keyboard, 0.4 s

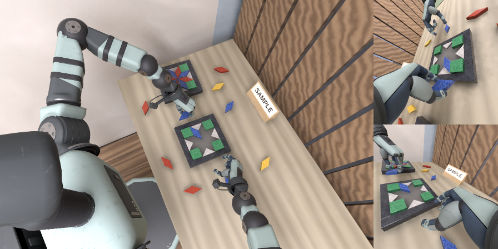R 128 834 178, -50 80 34, 56 0 83, 31, tips 12 9 104, 13 69 105, 6 37 62, -8 34 55. L -2 837 384, 0 100 0, -91 0 40, 14, tips 12 -21 104, 13 -56 105, 6 -38 53, -8 -36 47. Base. Camera 906, 0 93 37, 100 0 0

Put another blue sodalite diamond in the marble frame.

R> d35 f6 s59 e5 l1 L> d68 f8 s50 q1 x14
